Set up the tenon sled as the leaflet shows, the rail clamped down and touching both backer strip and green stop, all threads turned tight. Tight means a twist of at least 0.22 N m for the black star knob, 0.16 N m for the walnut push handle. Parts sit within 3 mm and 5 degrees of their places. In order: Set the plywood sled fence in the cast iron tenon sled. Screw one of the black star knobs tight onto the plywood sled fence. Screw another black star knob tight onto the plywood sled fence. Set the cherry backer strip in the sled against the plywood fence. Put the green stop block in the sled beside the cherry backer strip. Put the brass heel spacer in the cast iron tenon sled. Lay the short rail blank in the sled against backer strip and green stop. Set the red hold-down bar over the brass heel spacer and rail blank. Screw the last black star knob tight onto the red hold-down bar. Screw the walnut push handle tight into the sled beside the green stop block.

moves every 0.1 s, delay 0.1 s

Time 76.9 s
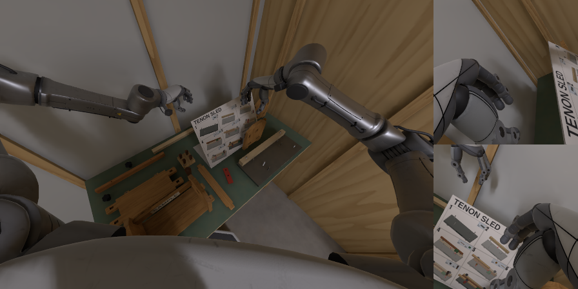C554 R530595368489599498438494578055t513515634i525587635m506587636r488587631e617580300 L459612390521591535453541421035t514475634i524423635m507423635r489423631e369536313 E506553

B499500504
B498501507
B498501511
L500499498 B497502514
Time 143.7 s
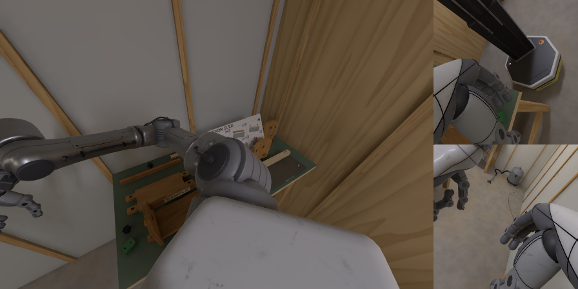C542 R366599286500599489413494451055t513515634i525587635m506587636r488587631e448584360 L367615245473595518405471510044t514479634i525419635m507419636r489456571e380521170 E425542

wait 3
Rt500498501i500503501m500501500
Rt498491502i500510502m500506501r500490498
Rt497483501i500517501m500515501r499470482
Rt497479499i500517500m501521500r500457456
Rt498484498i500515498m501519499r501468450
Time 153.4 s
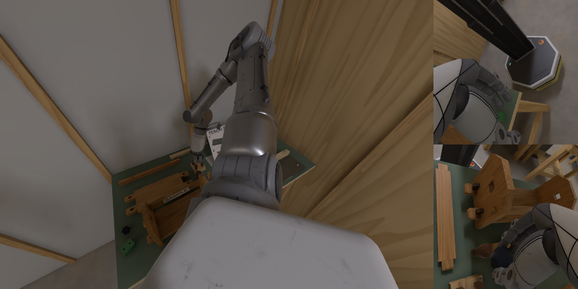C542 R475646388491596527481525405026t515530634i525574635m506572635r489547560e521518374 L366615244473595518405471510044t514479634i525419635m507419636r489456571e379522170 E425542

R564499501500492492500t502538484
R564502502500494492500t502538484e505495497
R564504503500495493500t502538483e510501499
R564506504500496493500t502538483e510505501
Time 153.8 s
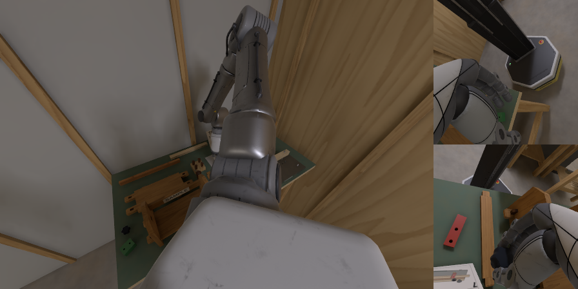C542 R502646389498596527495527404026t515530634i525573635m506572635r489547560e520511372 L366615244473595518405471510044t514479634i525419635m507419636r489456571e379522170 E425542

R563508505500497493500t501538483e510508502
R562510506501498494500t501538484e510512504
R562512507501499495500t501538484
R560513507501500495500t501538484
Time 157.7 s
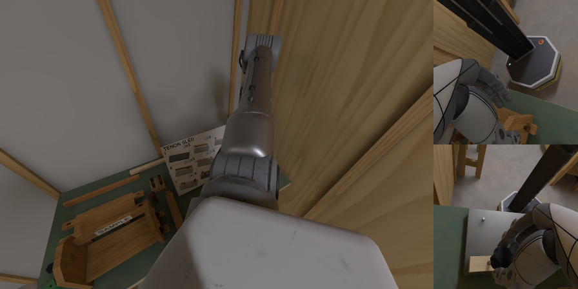C542 R555656396513595528503528404026t515530634i525573635m506572635r489547560e529523375 L365615244473595518405471510044t514479634i525419635m507419636r489456571e379522169 E425542

Rt497538484m500481492
Rt497538484
Rt497538484
Rt497538484
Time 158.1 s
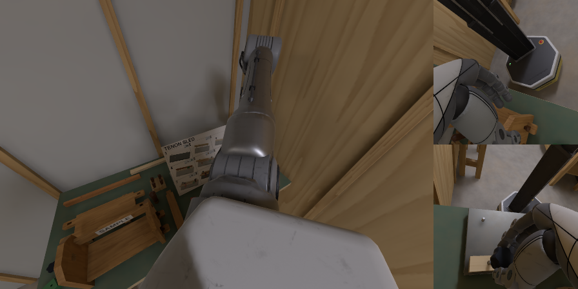C542 R556657396513595527503527404027t515530634i525573635m506572635r489547560e528523375 L366615244473595518405471510044t514479634i525419635m507419636r489456571e378522169 E425542

Rt497538484
Rt496538484
Rt496538484
R502501499497500501500t496538484
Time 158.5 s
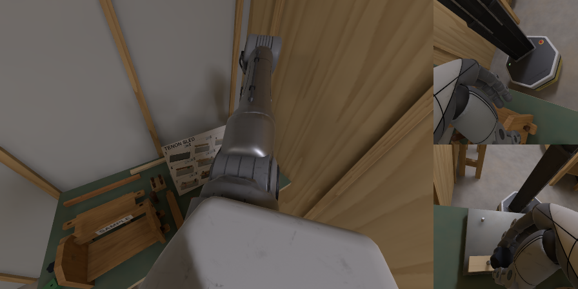C542 R556656396513595528503527404027t515530634i525573635m507572635r489547560e529523375 L366615244473595518405471510044t514479634i525419635m507419636r489456571e379522169 E425542

R503504500494500503500t496538484
R502506500492500504500t496538484
R501504499494500503500t496538484
Rt496538484
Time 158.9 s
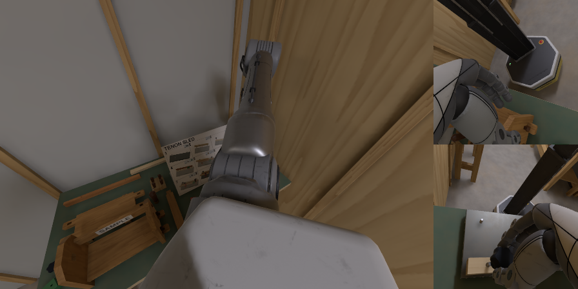C542 R556658396509598519502519402027t515530634i525573635m507572635r489547560e530528376 L366615244473595518405471510044t514479634i525419635m507419636r489456571e379522169 E425542

Rt496538484
Rt496538484
Rt496538484
Rt496538484
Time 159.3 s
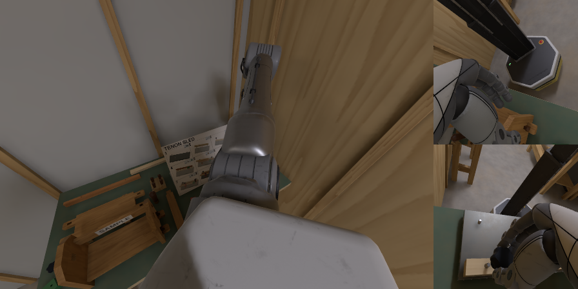C542 R556658395508598518502518402027t515530634i525573635m507572635r489547560e530528376 L366615244473595518405471510044t514479634i525419635m507419636r489456571e379522169 E425542

Rt496538484
Rt495538484
R499500499t495538484
R496501498500499500500t495538484
R492504496499498499500t495538484
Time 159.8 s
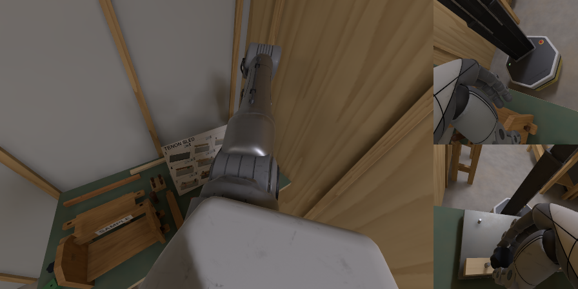C542 R555659395508598518503518402027t515530634i525573635m507572635r489547560e530529376 L366615244473595518405471510044t514479634i525419635m507419636r489456571e379522169 E425542

R487507495497496499500t495538484i498478493
R483510494496495499500t495538483
R481511494496495498500t495538484
R481510493495495497500t495538484
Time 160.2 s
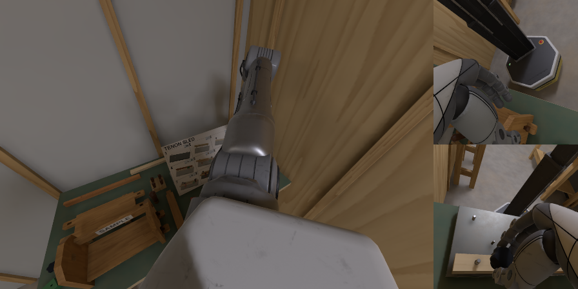C542 R548663393510599513509513401026t515530634i526573635m507572635r489547560e530532377 L366615244473595518405471510044t514479634i525419635m507419636r489456571e379522169 E425542

R482508494494495497500t495538484e507516502
R486506495494495497500t495538484e513517500
R493503498494496496500t495538484e514517499
R496499501494497496500t495538483e515519499
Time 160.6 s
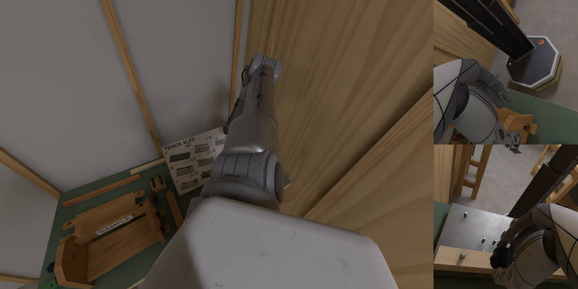C542 R543666391514599506516504401026t515530634i526573635m507572635r489547560e533537378 L366615244473595518405471510044t514479634i525419635m507419636r489456571e379522169 E425542

R500495504493498496500t495538483e518518497
R508491506494500496500t495538483e522517495
R513487508494502497500t495538483e526518493
R518484509494503497500t495538483e528517490
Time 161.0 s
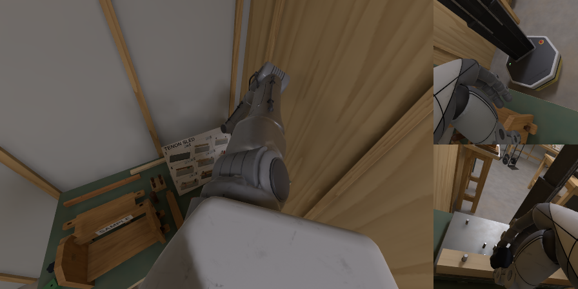C542 R545663394520598495517492402026t515530634i526573635m507572635r489547560e543545376 L366615244473595518405471510044t514479634i525419635m507419636r489456571e379522169 E425542

R522482509495503497500t495538484e530519489
R525480509495503497500t495538484e528518488
R527478508495504497500t495538484e525518489
R527478507496504497500t495538483e523517488
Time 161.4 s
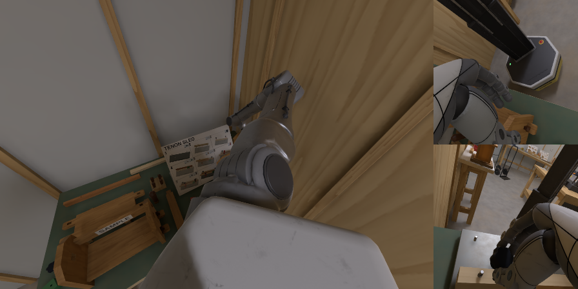C542 R555654399523596487512484402026t515530634i526573635m507572635r489547560e555551371 L366615244473595518405471510044t514479634i525419635m507419636r489456571e379522169 E425542

R526480505497504498500t495538483e519513490
R521483503497504499500t495538483e512510493
R515487501498503499500t495538484e507509496
R508493500499501499500t495538484e503506498
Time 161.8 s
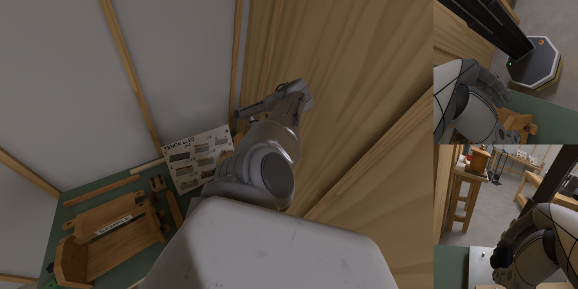C542 R564647401525595482506480402026t515530633i526573635m507572635r489547560e561554367 L365615244473595518405471510044t514479634i525419635m507419636r489456571e378522169 E425542

Rt495538484
Rt495538483
Rt495538483
R500499498t495538483
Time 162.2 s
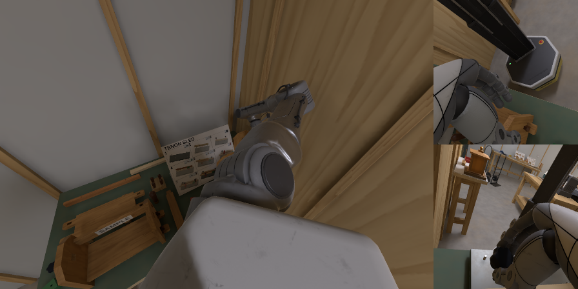C542 R565646401525595481506479402026t515530633i526573635m507572635r489547560e562555367 L365615244473595518405471510044t514479634i525419635m507419636r489456571e379522169 E425542

R500500497t495538484
R499502496501500502500t495538484
R496508495504501505500t495538484
R493515492507503508500t495538483
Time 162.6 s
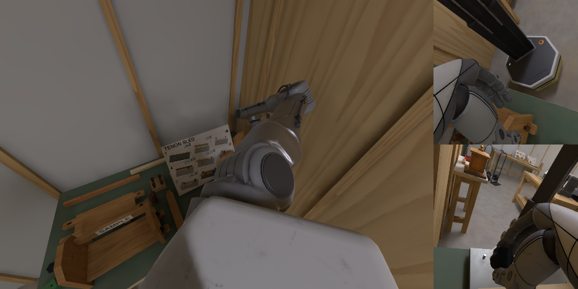C542 R563648400522596483506482402026t515530633i526573635m507572635r489547560e563554366 L366615244473595518405471510044t514479634i525419635m507419636r489456571e379522169 E425542

R490520489509503510500t495538483
R489523487511504512500t495538484e526509480
R489525488511504513500t495538484e529521476
R492525491508503510500t495538484e523531478
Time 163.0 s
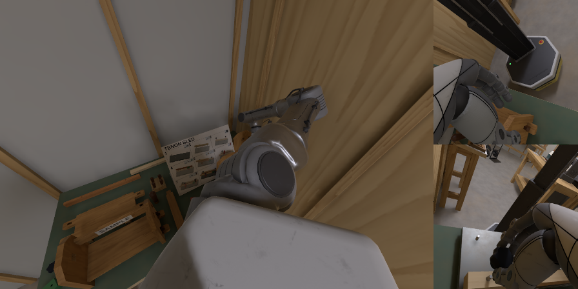C542 R559658397508600495503495400026t515530633i526573635m507572635r489547560e570556361 L366615244473595518405471510044t514479634i525419635m507419636r489456571e379522169 E425542

R495523494505502506500t495538484e512530486
R498518497t495538484e503521494
R499512499501500501500t495538484
Rt495538484
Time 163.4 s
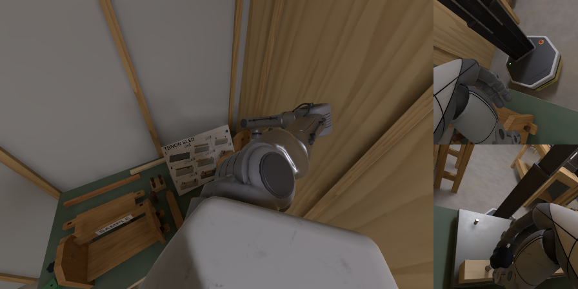C542 R556667395501600501501501400026t515530633i526573635m507572635r489547560e576568354 L365615244473595518405471510044t514479634i525419635m507419636r489456571e378522170 E425542

Rt495538484
Rt495538484
Rt495538484
Rt495538484
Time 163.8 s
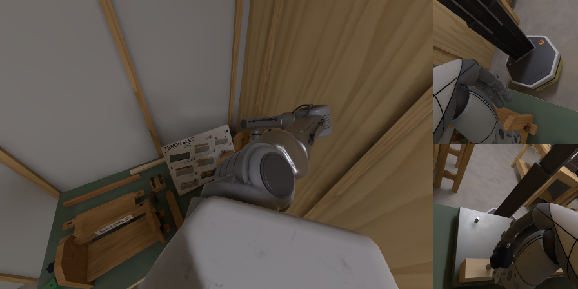C542 R556667395500600501501501400026t515530633i526573635m507572635r489547560e576568354 L365615244473595518405471510044t514479634i525419635m507419636r489456571e378522170 E425542

R501500499t495538484i497478492
R501502499t495538484
R501505499t495538484
R501507499t495538484
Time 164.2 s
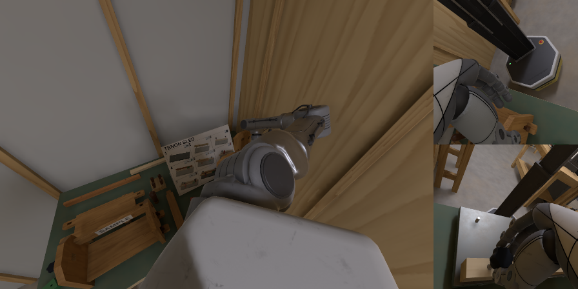C542 R556669395500600501501501400026t515530633i528572635m507572635r489547560e576569354 L365615244473595518405471510044t514479634i525419635m507419636r489456571e378522170 E425542

R501507499t495538484
R501505499t495538484
Rt495538484
Rt495538484
